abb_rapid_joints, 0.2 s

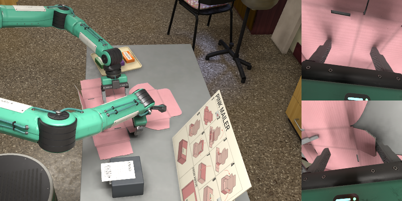R joints 91 32 -110 74 123 -58 24, 694 -139 854, -5 46 -89, 7 -88 -46, 104. L joints 75 26 -88 85 86 -66 152, 639 23 820, 3 -35 -94, 100 8 0, 90. Torso joints 594. Base. Camera 512 -1129 1847, 18 73 -66, 98 -20 5
T_ROB_R: MoveAbsJ [91.3,32.3,-109.8,74.1,122.8,-58.2,24.2], vmax, fine, tool0;
T_ROB_R: g_MoveTo 103.9;
T_ROB_L: MoveAbsJ [74.6,25.5,-87.5,84.9,85.9,-66.2,152.2], vmax, fine, tool0;
T_ROB_L: g_MoveTo 90.0;
Set_torso [593.9];
Set_base [0.0,0.0,0.0];

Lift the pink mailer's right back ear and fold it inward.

T_ROB_R: MoveAbsJ [91.8,32.2,-109.1,74.6,123.2,-58.5,25.0], vmax, fine, tool0;
Set_base [-0.1,0.0,0.0];
